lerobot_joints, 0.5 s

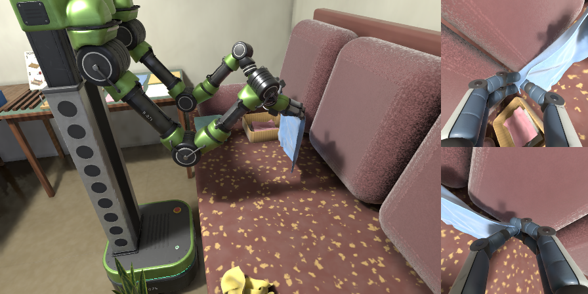R joints 8 27 110 39 -109 45, 705 -220 1013, 85 7 -53, 39 -76 52, 0, tips 0 -2 143, 12 1 146, -12 2 147. L joints -15 31 105 28 -107 47, 702 8 1012, 81 -21 -55, -55 -59 -59, 0, tips 0 12 146, 12 1 139, -12 0 140. Torso joints 519. Base. Camera 322 -1043 1454, 9 83 -55, 99 -14 -5
{"right_j1.pos": 8.4, "right_j2.pos": 27.2, "right_j3.pos": 110.1, "right_j4.pos": 39.0, "right_j5.pos": -109.2, "right_j6.pos": 45.2, "right_grip.pos": 0, "right_thumb_x.pos": 0.0, "right_thumb_y.pos": -2.0, "right_thumb_z.pos": 143.3, "right_index_x.pos": 11.5, "right_index_y.pos": 1.2, "right_index_z.pos": 145.8, "right_middle_x.pos": -11.5, "right_middle_y.pos": 2.3, "right_middle_z.pos": 146.9, "left_j1.pos": -14.6, "left_j2.pos": 31.0, "left_j3.pos": 104.7, "left_j4.pos": 28.3, "left_j5.pos": -107.2, "left_j6.pos": 46.6, "left_grip.pos": 0, "left_thumb_x.pos": 0.0, "left_thumb_y.pos": 11.6, "left_thumb_z.pos": 145.7, "left_index_x.pos": 11.5, "left_index_y.pos": 0.6, "left_index_z.pos": 139.2, "left_middle_x.pos": -11.5, "left_middle_y.pos": -0.2, "left_middle_z.pos": 140.2, "t1.pos": 518.6, "forward.pos": 0.0, "left.pos": 0.0, "turn_left.pos": 0.0}

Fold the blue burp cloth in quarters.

{"right_j1.pos": 8.4, "right_j2.pos": 27.2, "right_j3.pos": 110.1, "right_j4.pos": 39.0, "right_j5.pos": -109.2, "right_j6.pos": 45.2, "right_grip.pos": 0, "right_thumb_x.pos": 0.0, "right_thumb_y.pos": 19.9, "right_thumb_z.pos": 129.6, "right_index_x.pos": 11.5, "right_index_y.pos": -17.1, "right_index_z.pos": 134.8, "right_middle_x.pos": -11.5, "right_middle_y.pos": -18.2, "right_middle_z.pos": 134.7, "left_j1.pos": -14.6, "left_j2.pos": 31.0, "left_j3.pos": 104.8, "left_j4.pos": 28.3, "left_j5.pos": -107.2, "left_j6.pos": 46.6, "left_grip.pos": 0, "left_thumb_x.pos": 0.0, "left_thumb_y.pos": 8.5, "left_thumb_z.pos": 144.7, "left_index_x.pos": 11.5, "left_index_y.pos": 4.2, "left_index_z.pos": 137.6, "left_middle_x.pos": -11.5, "left_middle_y.pos": 2.2, "left_middle_z.pos": 138.9, "t1.pos": 518.6, "forward.pos": 0.1, "left.pos": 0.0, "turn_left.pos": 0.0}
